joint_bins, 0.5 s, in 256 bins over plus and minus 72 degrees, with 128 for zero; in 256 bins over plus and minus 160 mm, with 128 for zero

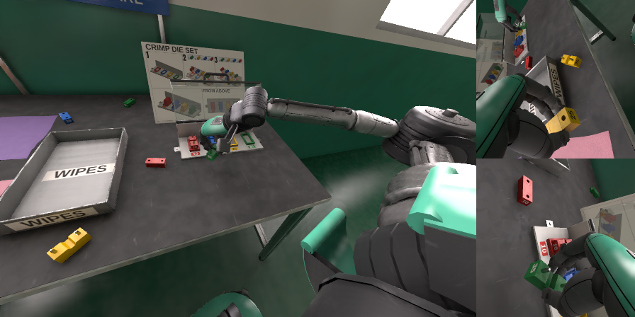R joints 117 82 -105 129 63 -57 23, 500 -266 72, 13 -22 -97, 88 48 0, 18, tips 15 31 124, 24 63 125, 7 64 125, -10 42 56, -22 42 51. L joints 60 81 -33 108 119 -80 -76, 468 301 134, 26 -2 -97, 9 100 0, 18, tips 15 -30 124, 23 -62 125, 4 -62 125, -11 -43 56, -22 -42 51. Torso joints 162. Base. Head -37 33. Camera 172 -54 407, 52 -51 -68, -59 -79 14

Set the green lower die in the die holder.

126 143 132 107 178 139 44 8 128 128 128 128 128 128 128 128 128 128 128 128 128 128 128 128 128 128 128 128 128 128 8 128 128 128 128 128 128 128 128 128 128 128 128 128 128 128 128 128 128 128 128 128
